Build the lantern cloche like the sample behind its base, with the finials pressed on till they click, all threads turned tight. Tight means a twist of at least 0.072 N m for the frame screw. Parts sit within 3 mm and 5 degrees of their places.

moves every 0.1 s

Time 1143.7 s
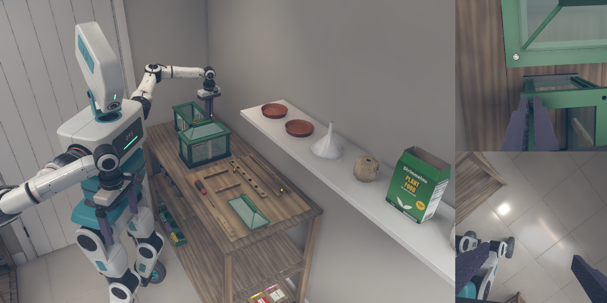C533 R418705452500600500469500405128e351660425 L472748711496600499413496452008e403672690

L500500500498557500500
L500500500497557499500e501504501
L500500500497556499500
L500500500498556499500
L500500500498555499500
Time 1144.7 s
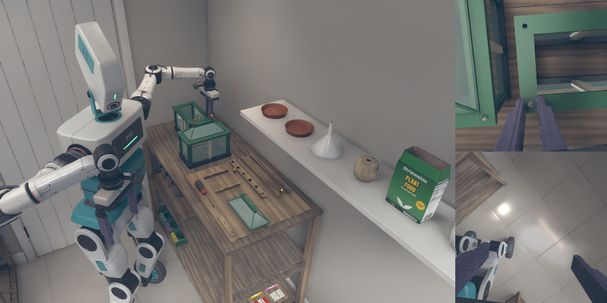C533 R418705452500600500469500405128e351660425 L472748711496600498443500582018e403674690

hold
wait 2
L500500500501476500500
L500500500502452501500
L499499500503444501500e499499500
L500499500503444501500
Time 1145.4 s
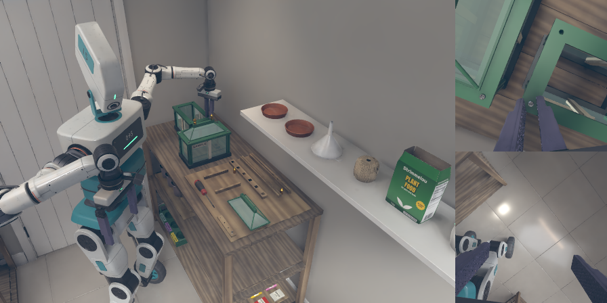C533 R418705452500600500469500405128e351660425 L472748711496600499408497539018e403673690

L499500500502444501500
L499500500502444501500
L499500500502443501500e500500500
L500500500502443501500
L500500500502444501500
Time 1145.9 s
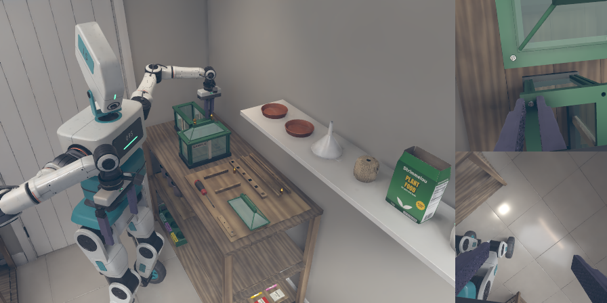C533 R418705452500600500469500405128e351660425 L472747710496600498422495438018e403672690

L500500500503444501500
L500500500503443501500e499500500
L500500499502443501500
L500500499502444500500
L500500500503444501500
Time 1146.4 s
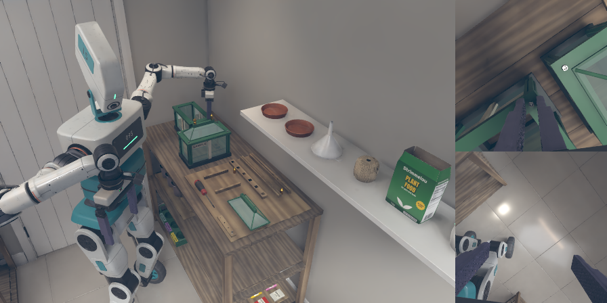C533 R418705452500600500469500405128e351660425 L472748710496600498517498401018e403671689

L500499500503444501500e500499500
L500500499502444501500
L500500499502443501500
L500500500502443501500
L501500500502444501500e500497499
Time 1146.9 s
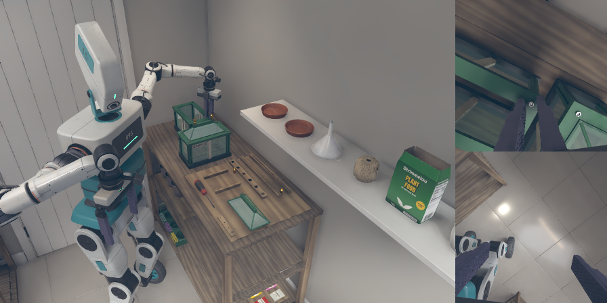C533 R418705452500600500469500405128e351660425 L472747710496600497594503467018e404669689

L501500500503444501500
L501500500503443501500e500499500
L500500500502443501500
L501500500502444501500
L500500500502444501500
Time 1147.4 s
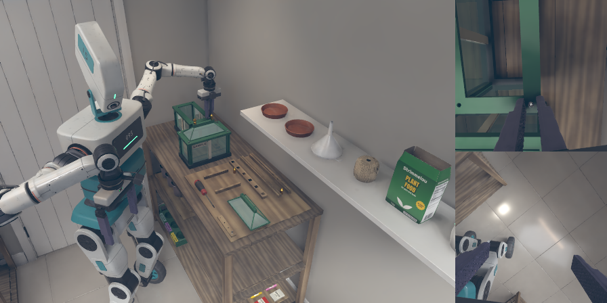C533 R418705452500600500469500405128e351660425 L472747710496600498574504567018e404668689

L500500500502445501500e500497499
L500500501502450501482
L500500500501468501500
L500500500500486500500
hold
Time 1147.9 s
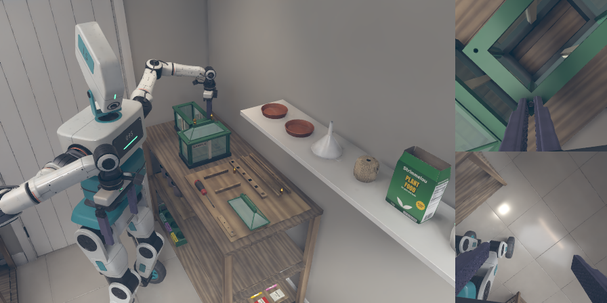C533 R418705452500600500469500405128e351660425 L472747710497600498512503599008e404666688

hold
hold
hold
hold
L500500500500524500500
L500500500499548499500e498504501
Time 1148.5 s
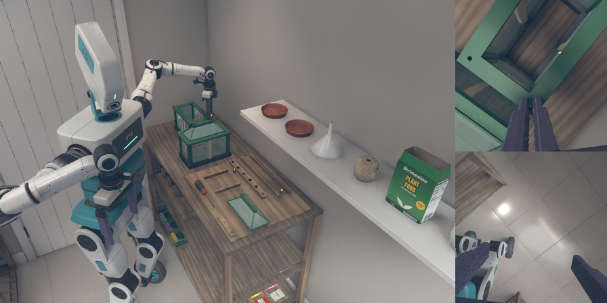C533 R418705452500600500469500405128e351660425 L472747710496600498535503594007e404666688

L500500500498556499500
L500500499497556499500
L500500499498556499500e499505501
L500500500498556499500
L499500500497557499500
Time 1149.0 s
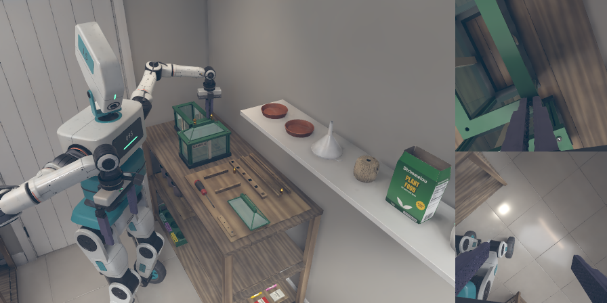C533 R418705452500600500469500405128e351660425 L472747710496600498599504515007e404669689

L499500500497557499500
L499500500498556499500e499504501
L499500500498556499500
L500500500498556499500
L500500500498557499500
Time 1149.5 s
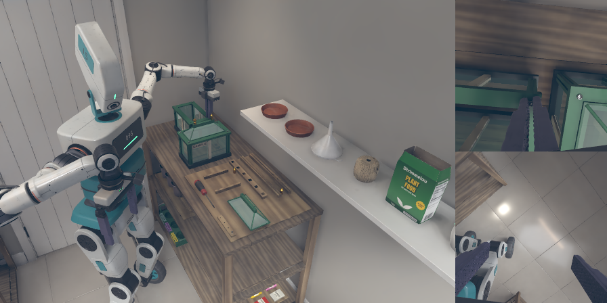C533 R418705452500600500469500405128e351660425 L472747710496600498560501420007e403670689

L500500501498557499500e500505501
L500500501497556499500
L500500500497556499500
L500500500498557499500
L500500500498557499500e501504501
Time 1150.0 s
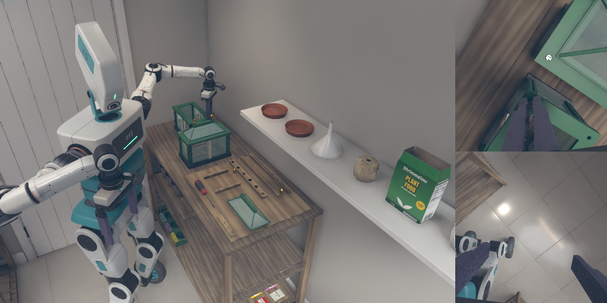C533 R418705452500600500469500405128e351660425 L472747710496600499459497409007e403671689

L500500500498556499500
L500500500497556499500
L500500501497556500500
L500500500498556500500e502506501
L501500500498557499500
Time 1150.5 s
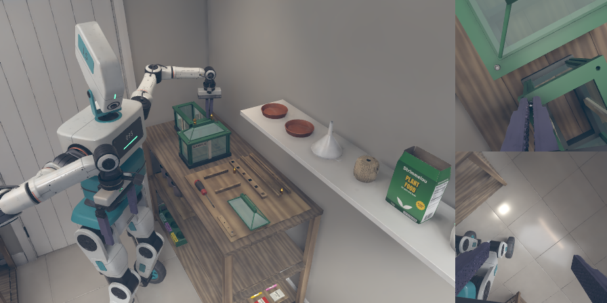C533 R418705452500600500469500405128e351660425 L472748711496600499400496492007e403673690

L501500500497557499500
L500500500498556499500
L500500500498555499500
L500500500498550500511e500504500
L500500500499532500500
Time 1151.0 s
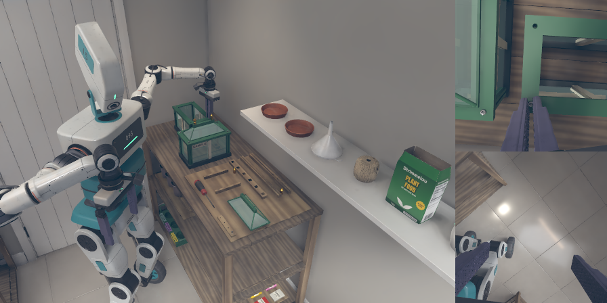C533 R418705452500600500469500405128e351660425 L472748711496600498438499578007e403674690

L500500500499514500500
hold
L500500500500500500500
hold
L500500500
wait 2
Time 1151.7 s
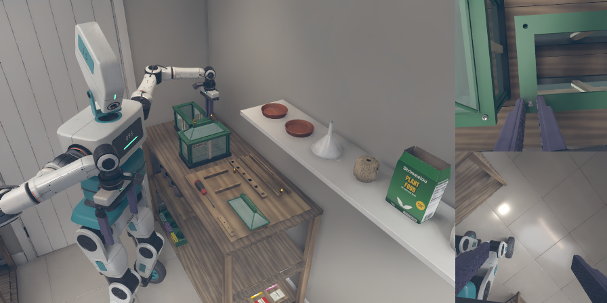C533 R418705452500600500469500405128e351660425 L472748711496600498443499582018e403674690

L500500500501476500500
L500500500502453501500
L499500500502445501500
L500500500502444501500e500500500
L499500501502443501500
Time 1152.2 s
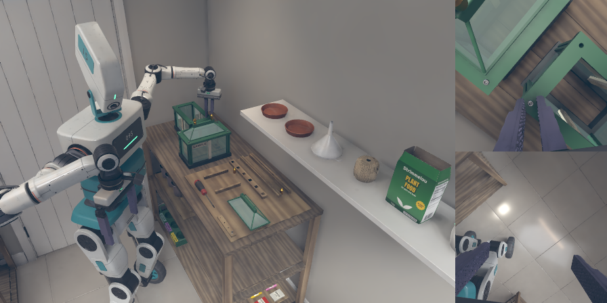C533 R418705452500600500469500405128e351660425 L472748711496600498400496508018e403673690

L500500500502443501500
L499499500502444501500
L499499500502444501500e499500500
L500500500503443501500
L500501499503443501500
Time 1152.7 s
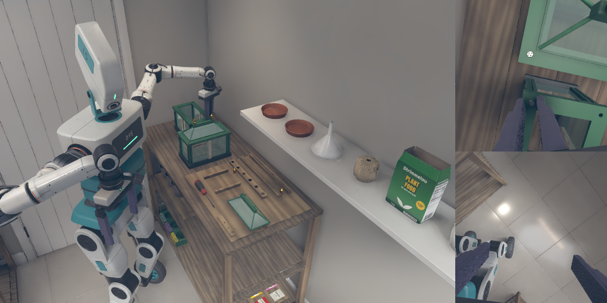C533 R418705452500600500469500405128e351660425 L472747711496600499445496416018e403672690

L500500499502444501500
L500499499502444501500e500500500
L500500499502444501500
L500501500502444501500
L500500500503443501500
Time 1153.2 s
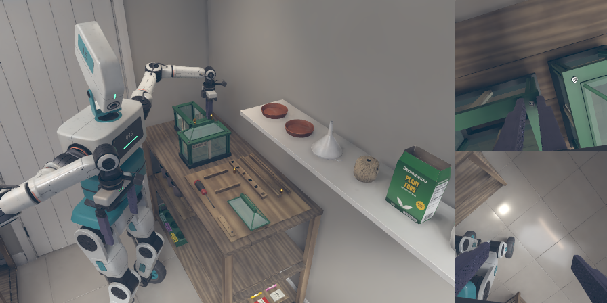C533 R418705452500600500469500405128e351660425 L472748710496600498547500412018e404671689

L500499499503443501500e499499500
L500500499502444501500
L501500500502444501500
L501500500502444501500
L501500500503444501500e500497499
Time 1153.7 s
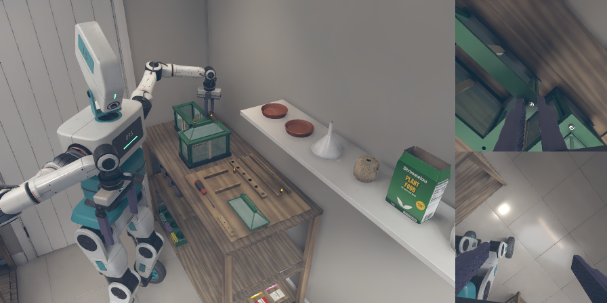C533 R418705452500600500469500405128e351660425 L472747710496600498600504498018e404669689

L500500500503443501500
L500500500502443501500
L501500500502444501500e501499500
L501500501502444501500
L501500500502445501500
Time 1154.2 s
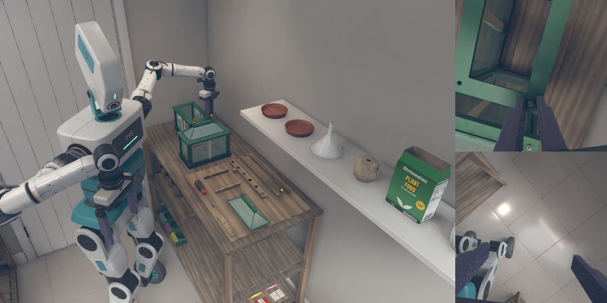C533 R418705452500600500469500405128e351660425 L472747710496600498550504587018e404668689

L500500500502450501482
L500500500501468501500
L500500500501487500500
L500500500500497500500
L499500501500499500500
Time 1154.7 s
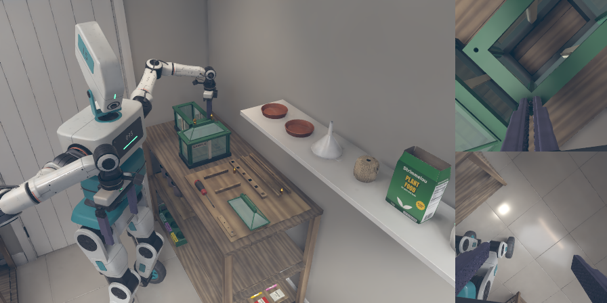C533 R418705452500600500469500405128e351660425 L472747710497600498512503599007e405666688

hold
hold
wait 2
L500500500499524500500e499505501
L500500500498548499500
L500500499498556499500
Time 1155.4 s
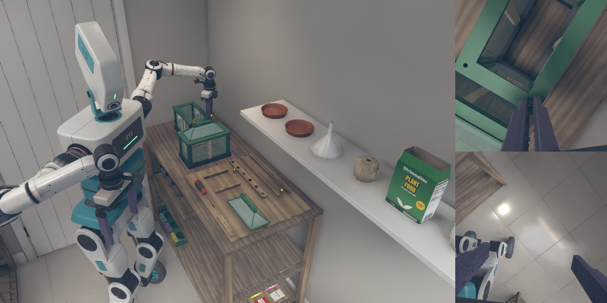C533 R418705452500600500469500405128e351660425 L472747710497600498545504589007e404667689

L499500499498556499500
L499500500498556499500e498505501
L499500500498556499500
L500500500498557499500
L499500500497557499500
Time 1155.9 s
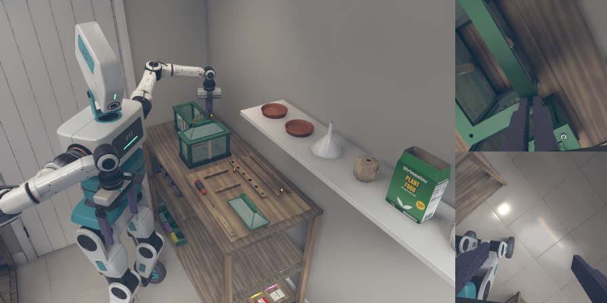C533 R418705452500600500469500405128e351660425 L472747710496600498600504503007e403669689

L499500500497556499500e500505501
L499500500498556499500
L500500500498557499500
L500500501498557499500
L500500501498556499500e500505501
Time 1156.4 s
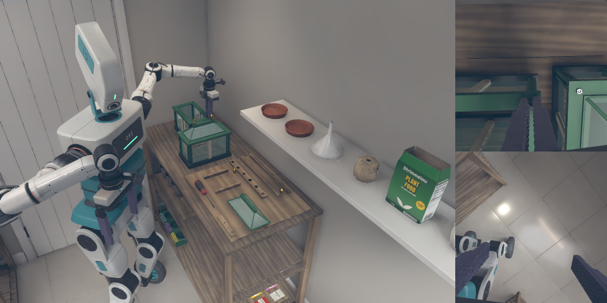C533 R418705452500600500469500405128e351660425 L471748710496600498551500414007e403670689

L500500500498556499500
L501500500497556499500
L501500501497557499500
L501500501497557499500e499503500
L501499500498556498500
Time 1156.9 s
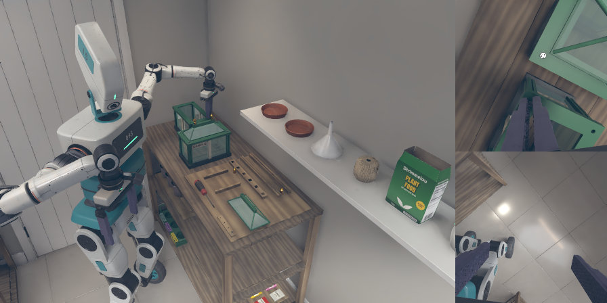C533 R418705452500600500469500405128e351660425 L471748711495600498449496414007e403672690

L501499500498556499500
L501499500497557499500e500505501
L501500500497557499500
L502500500498556499500
L501500500498556499500
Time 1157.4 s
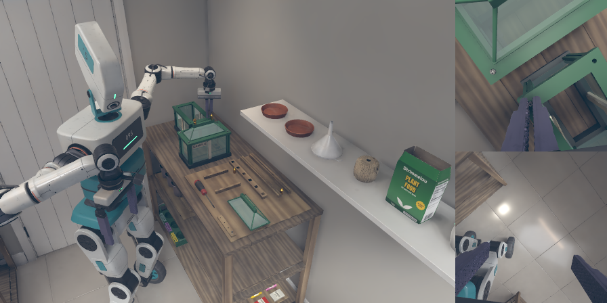C533 R418705452500600500469500405128e351660425 L472748710496600499400496503007e403673690

L501500500498557499500e501504501
L501499500497557499500
L501499500498553499500
L500499500499533499500
L500499500500512500500
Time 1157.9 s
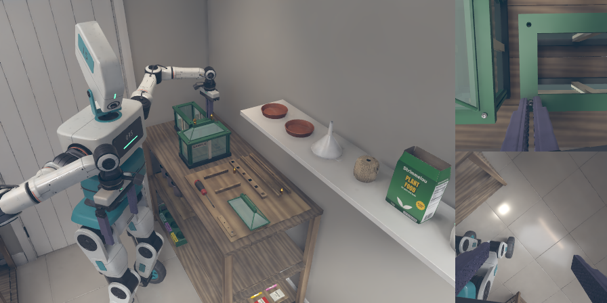C533 R418705452500600500469500405128e351660425 L472748710497600498442499581008e403674690

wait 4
L499499500500500500500
hold
hold
L499498500500500500518
L499497500
hold
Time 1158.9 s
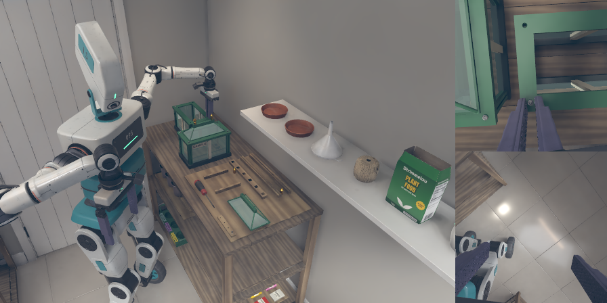C533 R418705452500600500469500405128e351660425 L472747711497600498443499582024e403674690

hold
hold
hold
hold
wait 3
L501501500
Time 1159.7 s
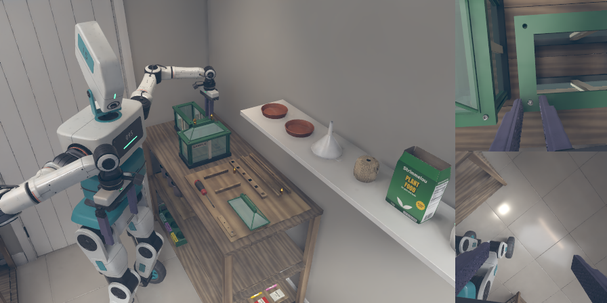C533 R418705452500600500469500405128e351660425 L472747710496600498443499582025e403674690

hold
hold
hold
L500496500
L500489500
L501473500
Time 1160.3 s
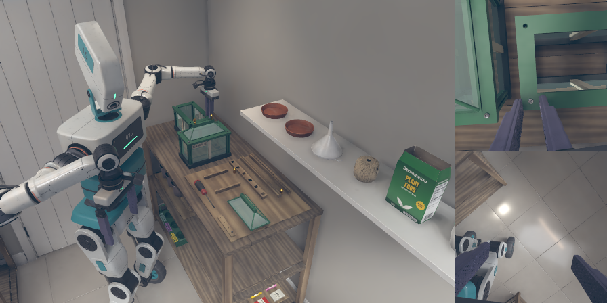C533 R418705452500600500469500405128e351660425 L472745710497600498443499582025e403673690

L502458498500499500500e503501500
L504448491500497500500
L505445483500495500495
L507451470500491501500e510487497
L509462458500487501500e507476495
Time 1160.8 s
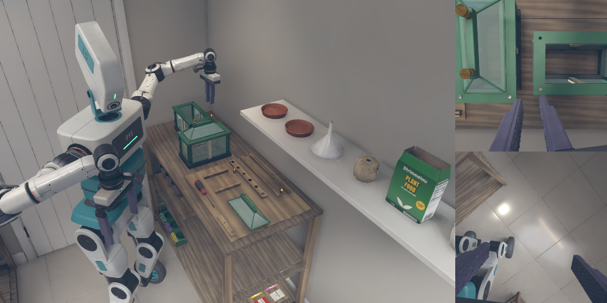C533 R418705452500600500469500405128e351660425 L475719703497600498437499577020e406671689

L510480448500484500500e502472494
L510495443500483500500e501472493
L509508441500483500500e506483495
L509516440499483500500
L509520441499483500500
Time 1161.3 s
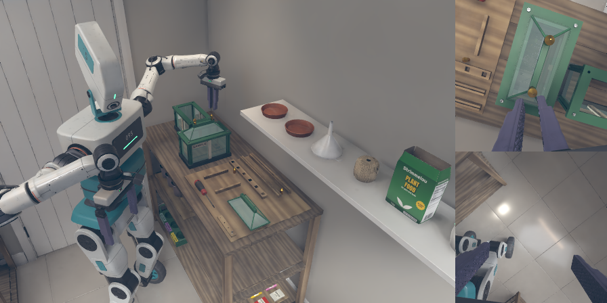C533 R418705452500600500469500405128e351660425 L480716673497600499416498554020e409661687

L509522442499483500500
L509523442499483499500
L509523442499483499500e535539498
L509523443499483500500e544562492
L509523444499483500500e550567482
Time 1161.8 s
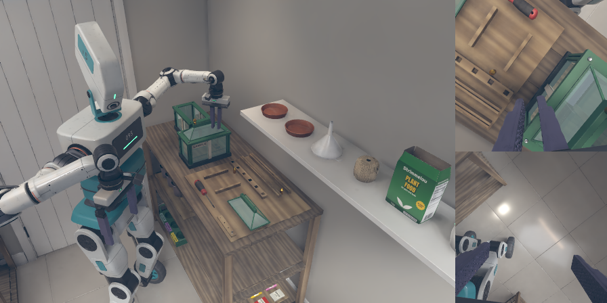C533 R418705452500600500469500405128e351660425 L485728642498600499403498525020e427680685

L509522444500483500500e546550475
L509520443500483500500e541530472
L508521443500483500500e536515473
L508522444500484500500e533506473
L509521444500484499500e532504470
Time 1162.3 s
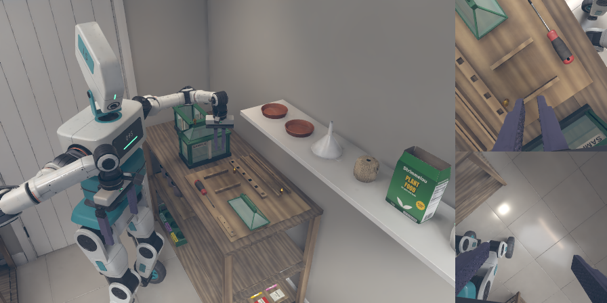C533 R418705452500600500469500405128e351660425 L490740612498600499400498494020e450696670

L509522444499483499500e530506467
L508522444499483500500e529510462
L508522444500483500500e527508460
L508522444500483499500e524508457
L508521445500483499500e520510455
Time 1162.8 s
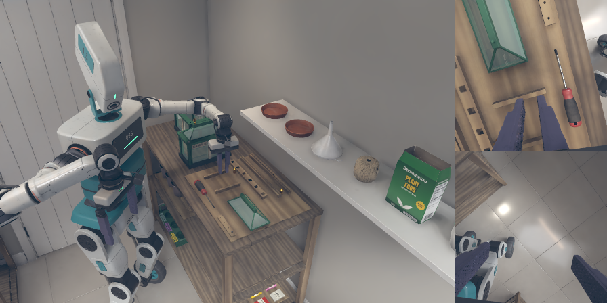C533 R418705452500600500469500405128e351660425 L495752581499600500407499463020e467700648

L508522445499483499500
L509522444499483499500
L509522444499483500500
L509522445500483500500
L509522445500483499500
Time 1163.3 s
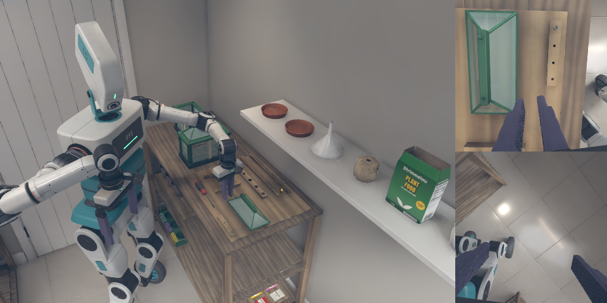C533 R418705452500600500469500405128e351660425 L500764550499600500424499435020e474706619

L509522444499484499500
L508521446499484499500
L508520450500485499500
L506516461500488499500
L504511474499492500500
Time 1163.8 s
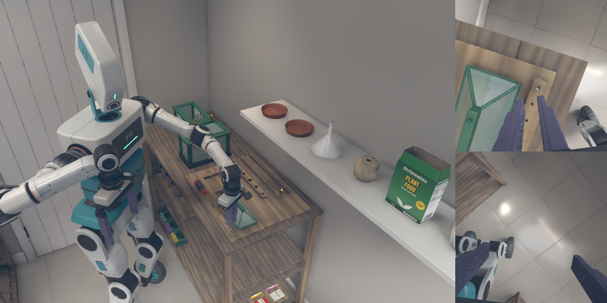C533 R418705451500600500469500405128e351660425 L504774523499600502445501417020e470706589

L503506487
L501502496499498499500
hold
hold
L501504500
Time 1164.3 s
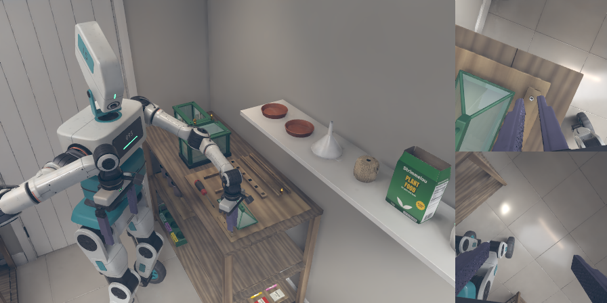C533 R418705452500600500469500405128e351660425 L505776520500600501448500414020e468706585

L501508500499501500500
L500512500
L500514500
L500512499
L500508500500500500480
